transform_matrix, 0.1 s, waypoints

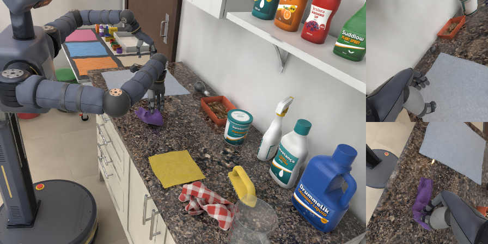R 536 -50 801, 2 -55 -84, -3 84 -55, 0, tips 17 38 125, 23 51 126, 8 51 126, -12 47 121, -28 49 109. L 517 397 867, 0 0 -100, -100 8 0, 45, tips 15 -17 124, 21 -76 125, 4 -77 125, -13 -77 122, -28 -78 109. Base. Camera 434 -1147 1509, 18 81 -56, 98 -13 12
right matrix: -0.999 -0.028 0.023 0.536 -0.035 0.836 -0.548 -0.050 -0.004 -0.548 -0.836 0.801; gripper: 0.000; thumb: 0.017 0.038 0.125; index: 0.023 0.051 0.126; middle: 0.008 0.051 0.126; ring: -0.012 0.047 0.121; little: -0.028 0.049 0.109
left matrix: -0.079 -0.997 -0.001 0.517 -0.997 0.079 0.003 0.397 -0.003 0.002 -1.000 0.867; gripper: 0.045; thumb: 0.015 -0.017 0.124; index: 0.021 -0.076 0.125; middle: 0.004 -0.077 0.125; ring: -0.013 -0.077 0.122; little: -0.028 -0.078 0.109
base: 0.000 0.000 0.000

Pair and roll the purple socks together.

right matrix: -0.999 -0.039 0.027 0.536 -0.048 0.823 -0.567 -0.048 -0.001 -0.567 -0.824 0.802; thumb: 0.020 0.075 0.106; index: 0.018 0.029 0.115; middle: 0.005 0.039 0.119
left matrix: -0.083 -0.997 -0.001 0.517 -0.997 0.083 0.000 0.397 0.000 0.001 -1.000 0.867; gripper: 0.044; ring: -0.012 -0.076 0.122
